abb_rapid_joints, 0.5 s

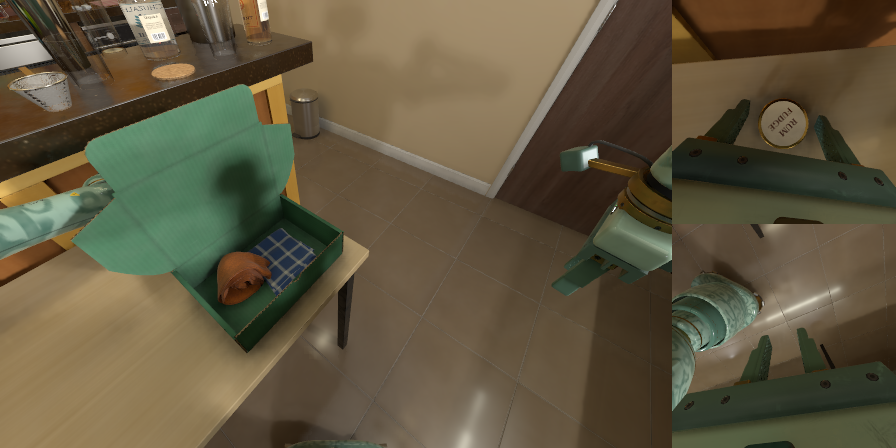R joints 96 78 -70 136 144 -126 63, 351 -315 231, 0 -1 -100, 65 -76 0, 34. L joints 80 55 -93 70 66 -57 81, 642 494 23, 48 30 -83, 52 -86 -1, 85. Torso joints 261. Base. Head 0 49. Camera 177 0 533, 66 0 -75, 0 -100 0
T_ROB_R: MoveAbsJ [95.6,77.8,-70.2,136.1,144.3,-126.3,63.1], vmax, fine, tool0;
T_ROB_R: g_MoveTo 34.2;
T_ROB_L: MoveAbsJ [80.4,54.5,-92.6,69.6,66.3,-56.8,80.9], vmax, fine, tool0;
T_ROB_L: g_MoveTo 84.9;
Set_torso [261.0];
Set_base [0.0,0.0,0.0];
Set_head [-0.1,48.6];

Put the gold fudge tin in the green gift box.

T_ROB_L: MoveAbsJ [80.0,54.1,-92.5,69.0,66.0,-56.3,80.9], vmax, fine, tool0;
T_ROB_L: g_MoveTo 44.9;
